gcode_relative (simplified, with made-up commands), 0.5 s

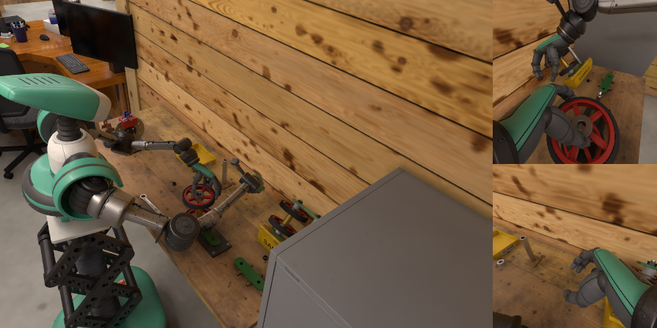R 617 -147 198, -15 48 -86, 96 27 -1, 44, tips 15 17 124, 24 76 126, 6 76 125, -10 40 66, -21 39 59. L 447 -116 196, -26 -43 -86, -87 50 1, 79, tips 15 2 125, 23 -93 125, 6 -92 125, -10 -43 56, -22 -42 51. Base. Camera -4 -1104 1218, 43 66 -62, 87 -49 7

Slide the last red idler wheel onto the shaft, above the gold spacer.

T1 G91 G1 X0.0 Y0.0 Z0.0 A0.0 B0.0 C0.0 S44.6
T2 G91 G1 X0.1 Y0.3 Z-41.0 A0.0 B0.0 C0.0 S64.6
